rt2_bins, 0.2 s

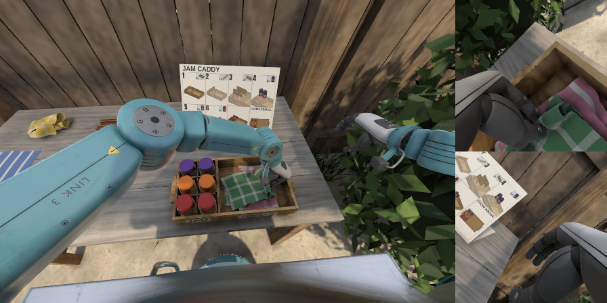R 430 -385 1022, 34 1 -94, 94 2 34, 50, tips 15 14 124, 21 79 125, 4 79 125. L 382 -180 847, -1 25 -97, -1 97 25, 1, tips 15 -31 125, 21 -47 124, 3 -47 125. Base. Camera 129 -6 1394, 60 -5 -80, -8 -100 0

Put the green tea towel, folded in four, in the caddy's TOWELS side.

0 128 128 128 128 128 128 122 128 128 128 128 128 128 128 128 128 129 126 126 127 128 128 255 128 128 128 128 128 128 128 128 128 128 128 128
